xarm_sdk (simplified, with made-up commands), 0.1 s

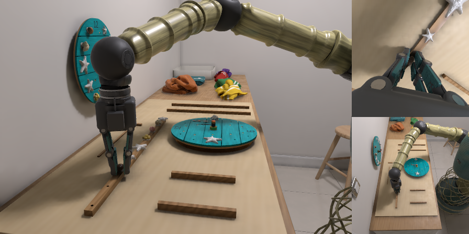R 865 128 43, 0 0 -100, -100 -8 0, 15. Base. Camera 775 709 317, -6 -96 -28, -100 6 -1
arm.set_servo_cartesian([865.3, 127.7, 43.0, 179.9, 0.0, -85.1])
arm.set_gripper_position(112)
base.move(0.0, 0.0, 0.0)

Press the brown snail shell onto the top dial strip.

arm.set_servo_cartesian([865.2, 126.9, 54.7, 179.9, 0.0, -84.9])
arm.set_gripper_position(67)
